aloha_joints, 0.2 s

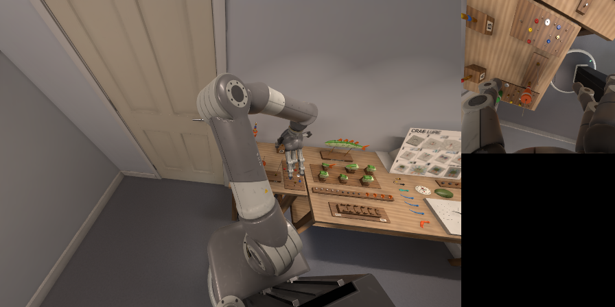R joints -20 43 -76 117 30 72 84, 423 -290 222, 0 0 -100, -100 6 0, 143, tips 0 -84 177, 30 124 157, 0 82 179, -30 124 157. Torso joints 826. Camera 14 134 870, 61 -18 -77, -29 -96 0
[-0.346, 0.756, -1.318, 2.039, 0.517, 1.255, 1.458, 0.94, 0.000, -0.084, 0.177, 0.030, 0.124, 0.157, 0.000, 0.082, 0.179, -0.030, 0.124, 0.157, 0.826]

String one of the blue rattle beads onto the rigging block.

[-0.349, 0.716, -1.328, 2.023, 0.458, 1.271, 1.409, 0.84, 0.000, -0.076, 0.176, 0.030, 0.124, 0.157, 0.000, 0.072, 0.178, -0.030, 0.125, 0.157, 0.826]
